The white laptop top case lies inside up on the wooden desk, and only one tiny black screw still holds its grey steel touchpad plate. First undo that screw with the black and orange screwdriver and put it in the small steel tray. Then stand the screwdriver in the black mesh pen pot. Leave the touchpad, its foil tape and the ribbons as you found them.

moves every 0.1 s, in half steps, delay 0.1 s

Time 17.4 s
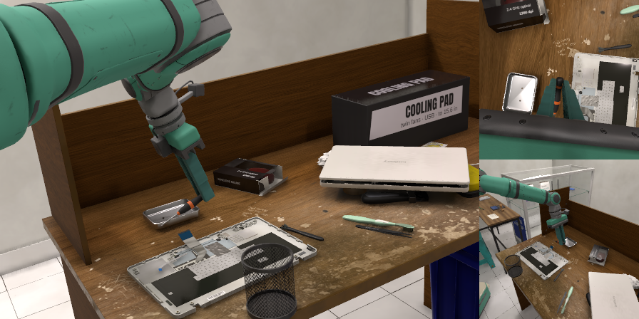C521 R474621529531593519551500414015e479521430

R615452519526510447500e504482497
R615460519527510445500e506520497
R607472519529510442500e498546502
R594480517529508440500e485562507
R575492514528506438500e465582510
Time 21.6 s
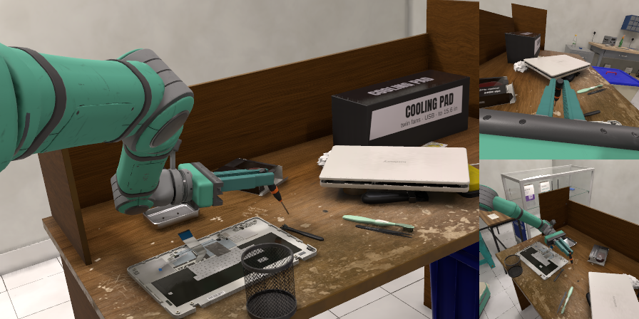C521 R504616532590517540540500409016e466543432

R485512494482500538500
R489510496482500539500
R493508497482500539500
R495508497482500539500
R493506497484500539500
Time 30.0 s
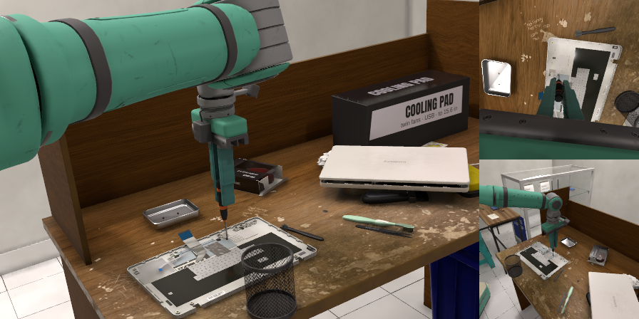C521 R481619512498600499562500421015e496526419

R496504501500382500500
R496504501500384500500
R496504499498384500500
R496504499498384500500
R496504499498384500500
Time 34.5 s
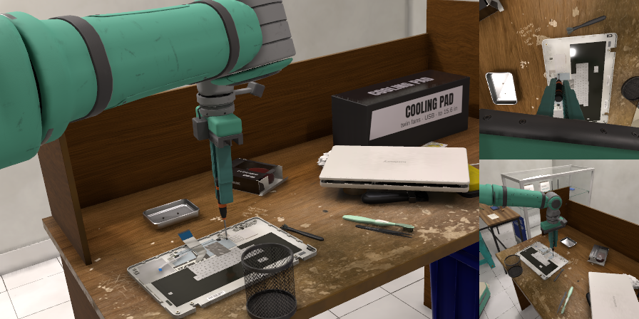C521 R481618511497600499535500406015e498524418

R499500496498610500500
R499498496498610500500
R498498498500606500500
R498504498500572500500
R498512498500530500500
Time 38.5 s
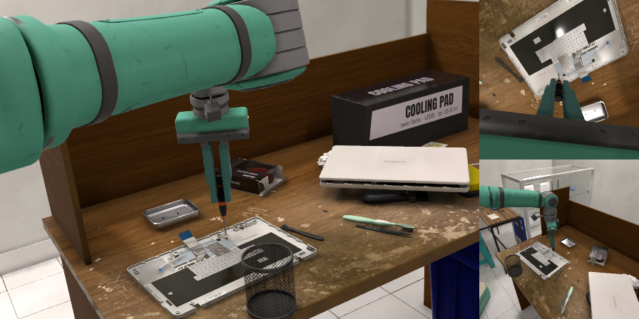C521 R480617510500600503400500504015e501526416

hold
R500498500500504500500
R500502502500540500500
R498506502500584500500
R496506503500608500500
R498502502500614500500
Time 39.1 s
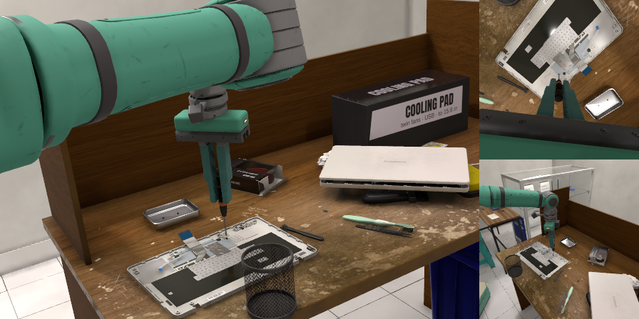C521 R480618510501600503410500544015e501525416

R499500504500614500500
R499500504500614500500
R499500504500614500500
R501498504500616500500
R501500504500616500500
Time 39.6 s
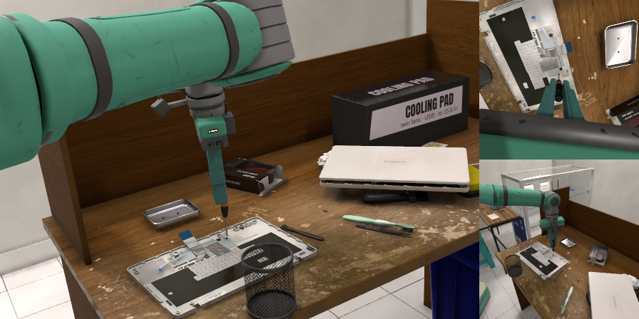C521 R479618511503600500495500600015e497525419

R501500504500614500500
R503500504500614500500
R504500501500614500500
R504500501500614500500
R504500501500616498500
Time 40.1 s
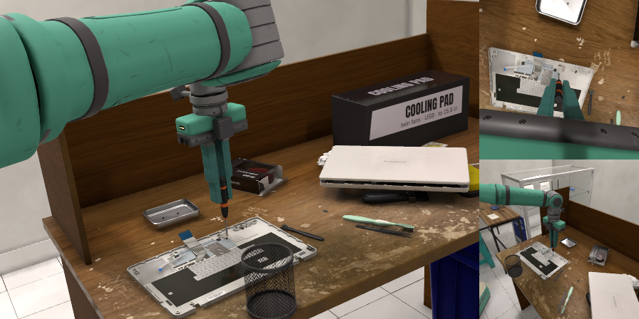C521 R480618512501600497579501561015e494525421

R504498501500616498500
R502498500502614500500
R504500499502614500500e511504492
R504500497500616500500
R503500495500616500500
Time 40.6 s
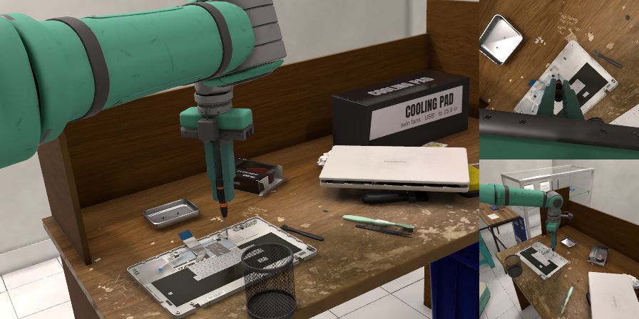C521 R481618512499600498587500450015e495525420

R503498495500614500500
R501500496500614500500
R499500496500614500500
R499500496500614500500
R499500496500612502500
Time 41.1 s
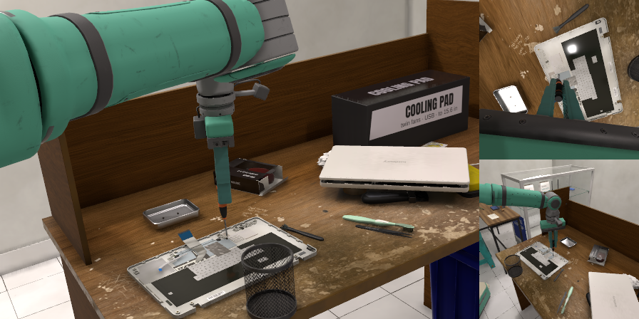C521 R481618511498600500498500400015e498523418

R497498496500610502500
R497498496498610500500
R498504498498582500500
R498510498500536500500
R500510500500508500500
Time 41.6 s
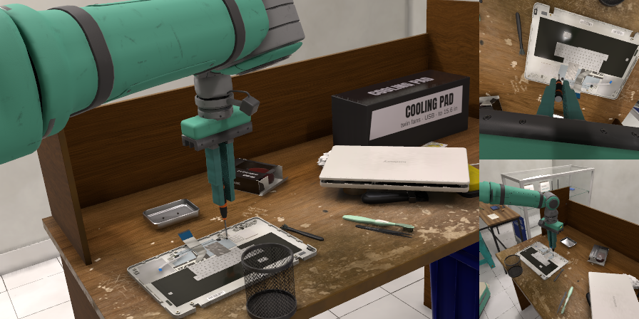C521 R481618510498600502422500438015e500521417

hold
R500504500
hold
hold
R500504502500454500500
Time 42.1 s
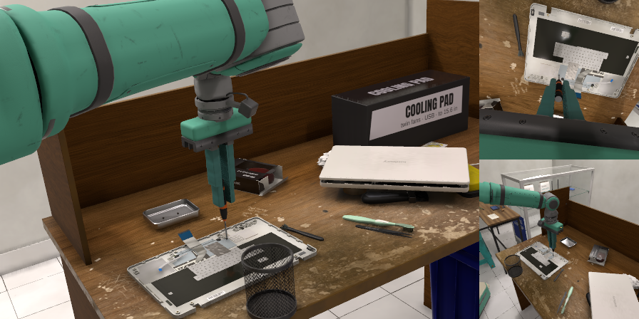C521 R481619510498600502421500439015e500521417

R502504502500408500500
R503504504500392500500
R503504504500390500500
R501504504500386500500
R501504504500384500500
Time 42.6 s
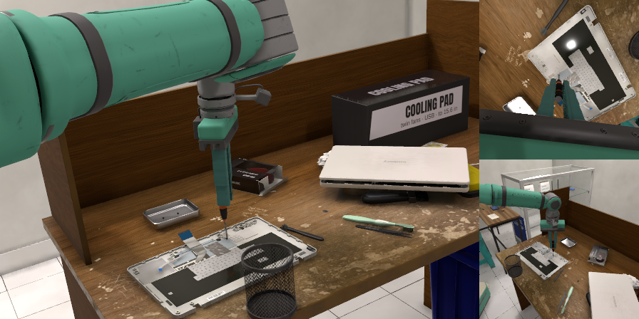C521 R481619511497600500492500400015e498523418

R499504504500384500500
R498504502500382500500
R498504502500382500500
R498504502500382502500
R498504500500382500500
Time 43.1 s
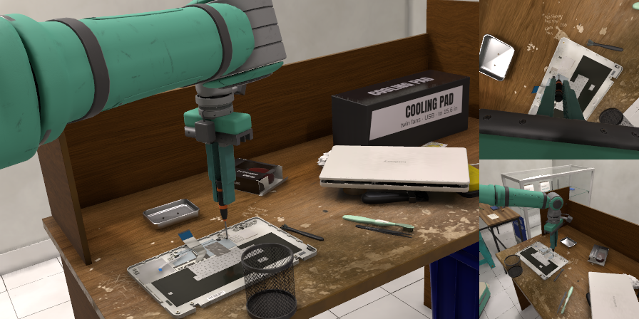C521 R481619512498600497584500445015e495525420

R496504501500384500500
R496504501500384500500
R496504499500382500500
R495504497500382500500
R497504496498382500500
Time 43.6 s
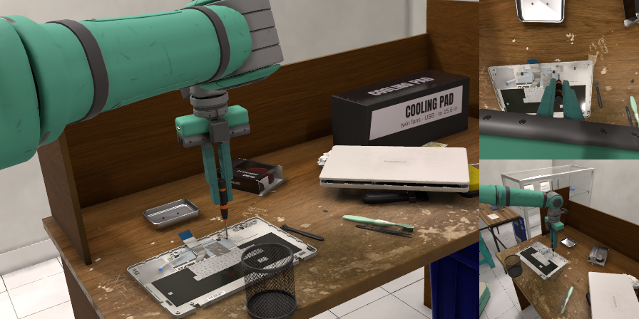C521 R480619512502600498588500548015e494526421

R499504496498384500500
R499504496500384500500
R499504496500382500500
R501504494500382500500
R501504494500384498500
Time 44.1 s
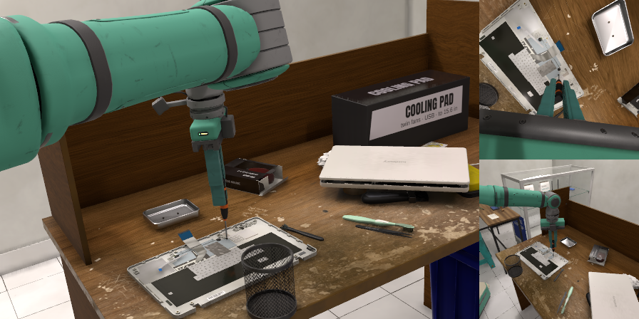C521 R479619512503600500511500599015e497526419

R503504495500384498500
R503504495498382498500
R506504497498382498500
R506504497500382498500
R506504497500386500500
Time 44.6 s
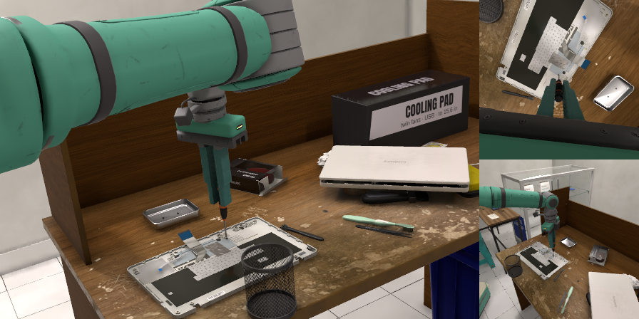C521 R479619510501600503412500548015e500526417

R506496497500422500500
R502486500500468498500
R500486500500492498500
hold
hold
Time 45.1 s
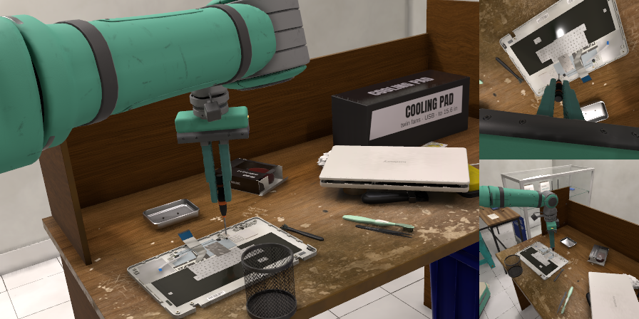C521 R480617510500600503400500504015e501525416

R498502502500548500500
R498506502500596500500
R496504503500614500500
R498500502500614500500
R498498502500614500500
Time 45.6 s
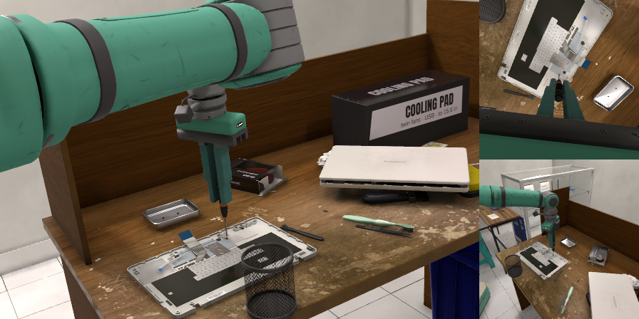C521 R480618510502600502424500565015e500525417

R499500504500614500500
R499500504502616500500
R499500504502616500500
R501500504500614500500
R501500504500614500500
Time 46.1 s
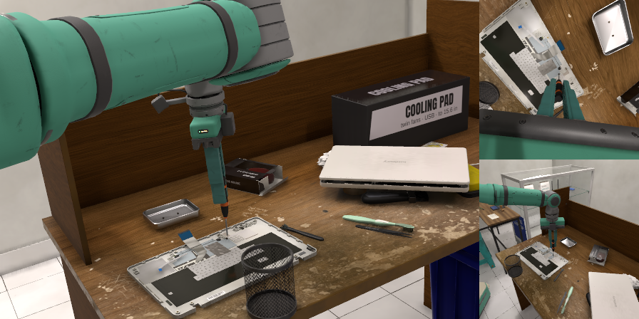C521 R479618511503600500521500598015e497524419

R505500503500616500500
R505500503500616500500
R504500501500614500500
R504500501502614500500
R504498499502614500500
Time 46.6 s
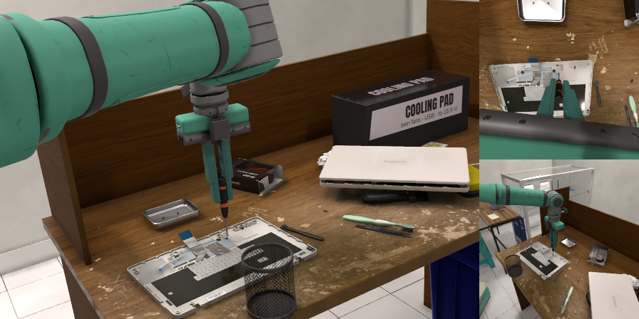C521 R480618512501600497596500529015e494525421

R502500500500614500500
R504500499500616500500
R504500497500616500500
R503498495500614500500
R503500495500614500500e512500490
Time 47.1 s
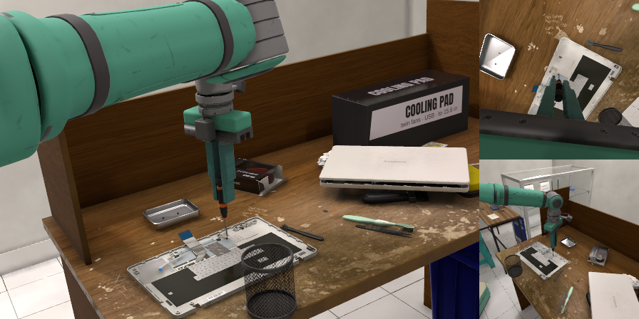C521 R481618512498600498571500429015e496524420

R501500496500616500500
R499500496500616500500
R499498496500612500500
R499498496500610502500
R497498496500610502500
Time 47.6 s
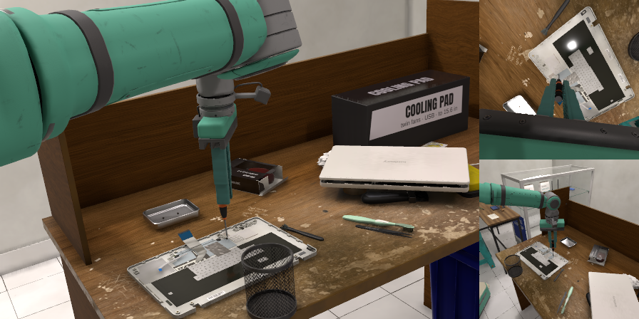C521 R481618511497600501483500401015e499522418

R497500496498606500500
R498506498498572500500
R498510500500530500500
R500508500
R500504500
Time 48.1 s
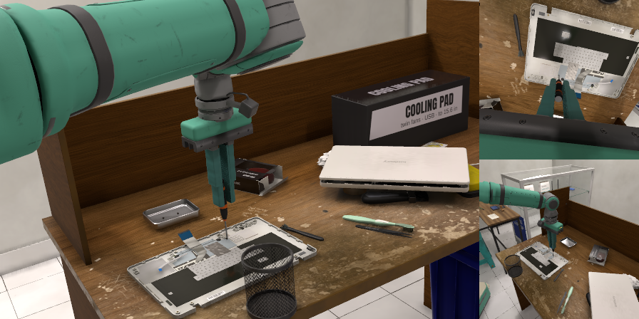C521 R481619510498600502421500439015e500521417

R500504500500500500500
hold
hold
R500504502500454500500
R502504502500408500500
R502504502500390500500
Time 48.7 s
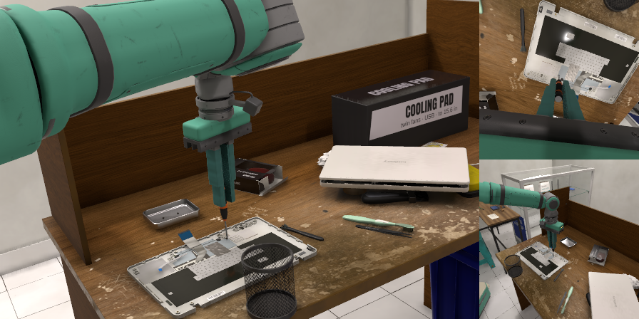C521 R481619510498600502436500423015e500521417

R500504502500388500500
R501504504500386500500
R501504504500384500500
R499504504500384500500
R498504502500384500500
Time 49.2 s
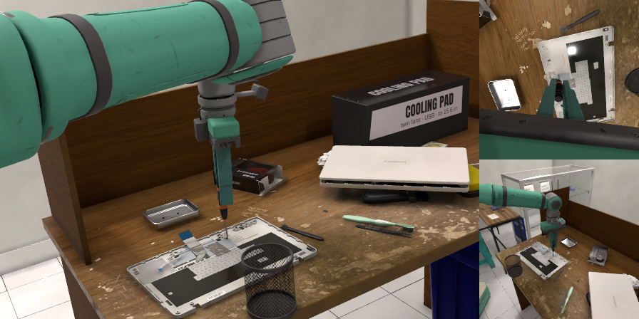C521 R482619511497600499524500403015e497524419

R496504503500382500500
R496504503500382500500
R496504501498382500500
R496504501498382500500
R496504499500382500500
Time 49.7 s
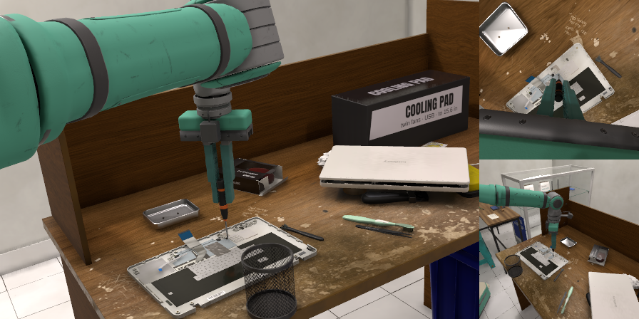C521 R481619512500600497597500475015e494525421

R496504499500384500500
R498504498498384500500
R497504496498382500500
R497504496498382500500
R499504494498382500500
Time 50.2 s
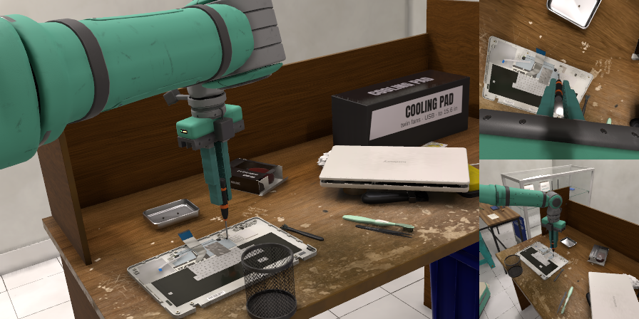C521 R480619512503600499560499580015e495526420

R499504494498384500500
R501504494498384500500
R501504494498382500500
R501504494500382500500
R503504493498382500500
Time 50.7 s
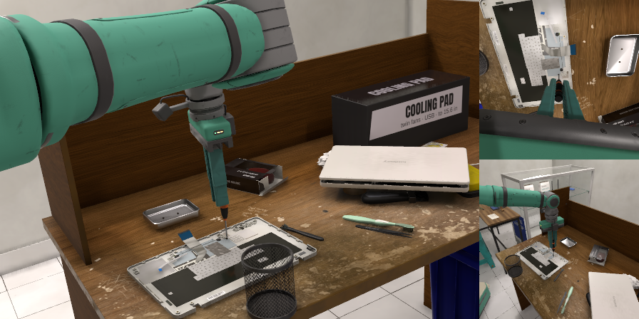C521 R479619511503600502458500591015e498525418

R503504495498382500500
R503504495498384500500
R505504495500386498500
R504496497500422498500
R502488498498466500500
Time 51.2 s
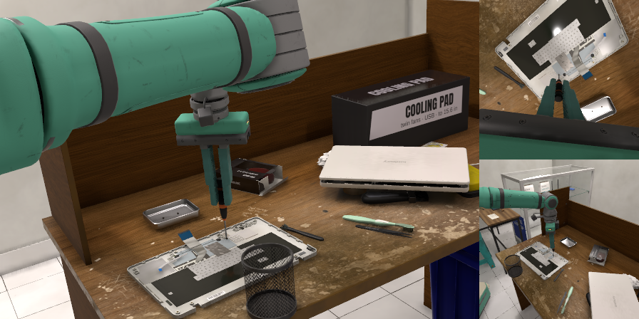C521 R480619510500600504401500511015e501526416

R500486500
hold
hold
hold
R498502502500548498500
R496506503500596498500
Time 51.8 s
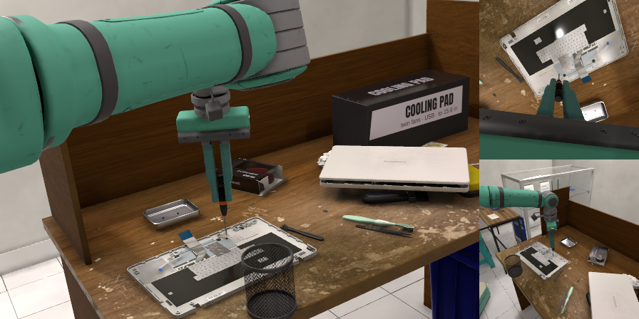C521 R480617510500600503400500504015e502525415

R496504503500612500500
R499502504502612500500
R497500505500614500500
R497500505500618500500
R501498504500620500500
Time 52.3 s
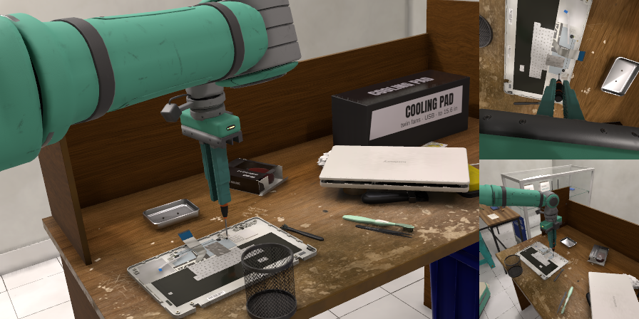C521 R480618511503600502438500579015e499525418

R501498504502618500500
R501500504502618500500
R503500504500620500500
R505500503500620500500
R502500502500618500500
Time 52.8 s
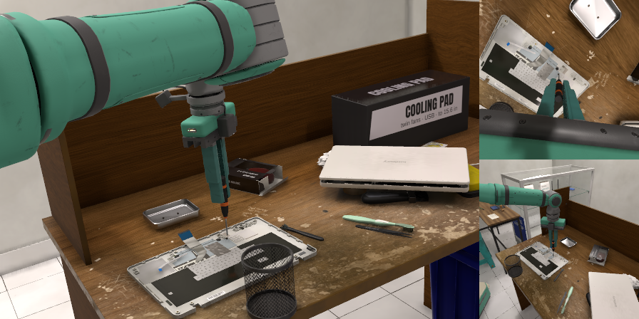C521 R480618512503600498553500585015e495525420

R502500502500618500500
R504500501502620500500
R504500499502620500500
R504498499500618500500
R504500497500616500500
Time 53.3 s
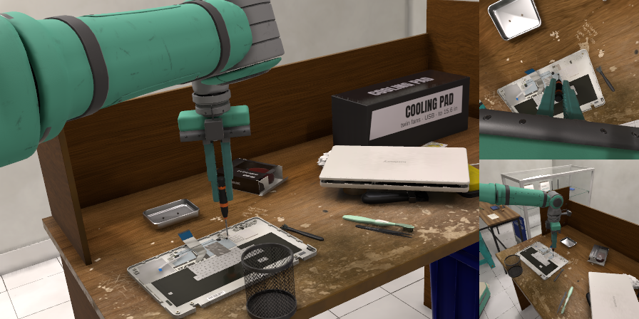C521 R481618512500600498599500490015e495524421

R504500497500616500500
R503500495500614500500
R503498495500614500500
R501498496500614500500
R499498496500612500500e513498492
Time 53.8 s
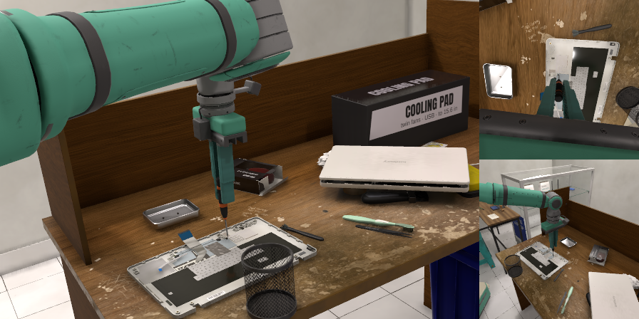C521 R482618511498600499538500408015e497523419

R499500496500612500500e511498492
R497502496500614502500
R498502498500594502500
R498508498500548500500
R500510500
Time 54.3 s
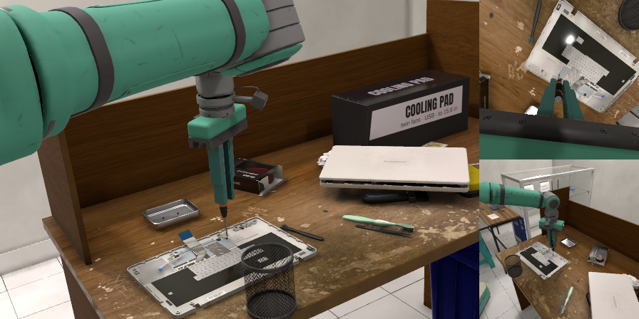C521 R481618510497600502443500418015e500521417

R500506500
R500504500500500500500
hold
hold
R500504502500452500500
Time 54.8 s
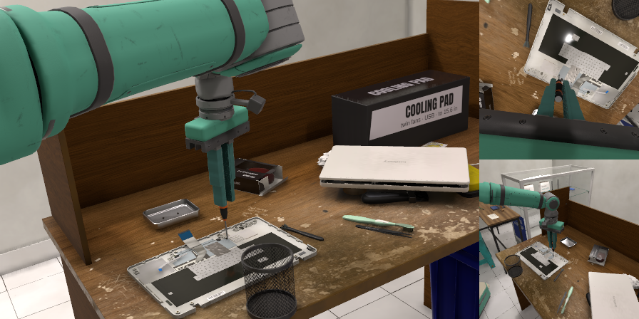C521 R481619510498600502438500422015e500521417

R502504502500406500500
R501504504500388500500
R501504504500384500500
R501504504498384500500
R500504502500384500500
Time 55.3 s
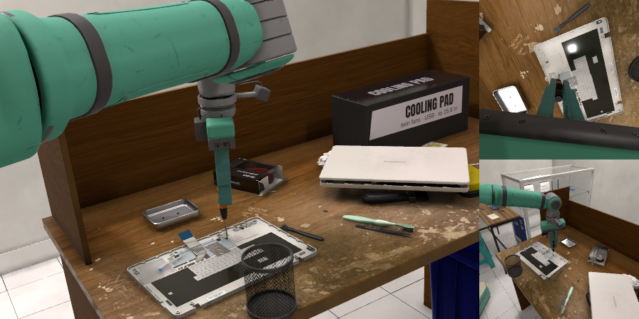C521 R481619511497600500519500402015e498524419

R498504502500384500500
R498504502500384500500
R496504503500384500500
R496504501500380500500
R496504501500378500500
